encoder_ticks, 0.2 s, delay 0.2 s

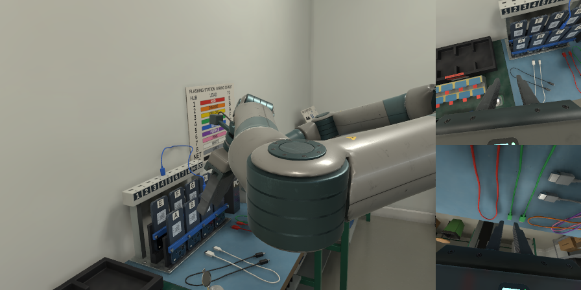R joints 74 23 -97 72 -73 100 -134, 531 -153 43, -62 -4 -79, 7 -100 0, 26. L joints 82 60 -77 126 -115 82 -120, 611 296 261, 50 -5 -87, -9 -100 0, 46. Torso joints 702. Base. Camera 221 917 566, 49 -85 -21, -87 -49 -5
2892,2305,944,2864,1222,3181,523,26,2984,2735,1175,3480,738,2984,682,46,702,0,0,2048

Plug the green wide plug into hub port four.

2873,2291,935,2837,1200,3169,492,26,2984,2735,1176,3481,738,2983,682,46,703,0,0,2048
